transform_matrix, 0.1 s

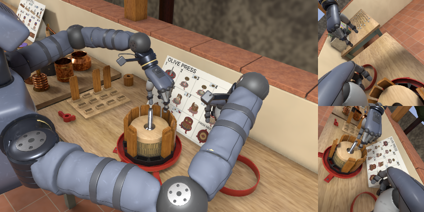R 540 -310 321, 0 0 -100, 34 94 0, 49, tips 15 3 125, 15 90 125, 6 44 75, -10 40 66, -22 39 60. L 503 -81 283, 2 -1 -100, -19 98 -2, 35, tips 15 -12 124, 15 -80 126, 6 -44 69, -10 -41 60, -21 -40 54. Base. Camera 5 -737 833, 50 66 -56, 81 -58 4
right matrix: -0.940 0.340 -0.001 0.540 0.340 0.940 0.002 -0.310 0.002 0.002 -1.000 0.321; gripper: 0.049; thumb: 0.015 0.003 0.125; index: 0.015 0.090 0.125; middle: 0.006 0.044 0.075; ring: -0.010 0.040 0.066; little: -0.022 0.039 0.060
left matrix: -0.981 -0.192 0.016 0.503 -0.192 0.981 -0.014 -0.081 -0.013 -0.017 -1.000 0.283; gripper: 0.035; thumb: 0.015 -0.012 0.124; index: 0.015 -0.080 0.126; middle: 0.006 -0.044 0.069; ring: -0.010 -0.041 0.060; little: -0.021 -0.040 0.054
base: 0.000 0.000 0.000

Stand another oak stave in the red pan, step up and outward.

right matrix: -0.940 0.340 0.000 0.540 0.340 0.940 0.001 -0.309 0.000 0.001 -1.000 0.322; thumb: 0.016 0.003 0.125; index: 0.015 0.090 0.126; little: -0.021 0.039 0.059
left matrix: -0.982 -0.187 0.009 0.491 -0.187 0.982 -0.011 -0.015 -0.007 -0.013 -1.000 0.294; gripper: 0.040; thumb: 0.015 -0.009 0.124; index: 0.015 -0.084 0.126; middle: 0.006 -0.044 0.074; ring: -0.010 -0.041 0.064; little: -0.021 -0.039 0.058
